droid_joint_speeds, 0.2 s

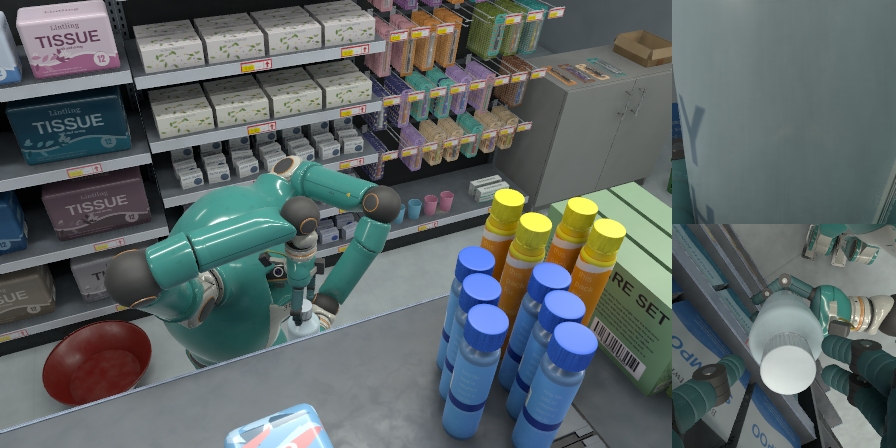R joints -1 142 51 113 -33 92 127, 278 -202 1221, -1 -3 -100, -27 96 -2, 53, tips 0 -36 145, 12 34 147, -12 34 147. L joints 122 10 -124 118 -44 -71 -116, 288 -247 1028, 18 -98 2, -98 -18 3, 12, tips 0 18 142, 12 -10 143, -12 -12 143. Torso joints 473. Camera 641 -889 2078, -30 71 -64, 92 39 1

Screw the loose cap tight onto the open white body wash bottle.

[0.24, -0.15, -0.01, -0.22, 0.07, 0.44, -0.08, 0.49, 0.000, 0.000, 0.000, 0.000, 0.000, 0.000, 0.000, -0.006, 0.000, 0.00, 0.00, 0.00, 0.00, 0.01, 0.00, 0.00, 1.00, 0.000, 0.000, 0.000, 0.000, 0.000, 0.000, 0.000, 0.000, 0.000, 0.000]
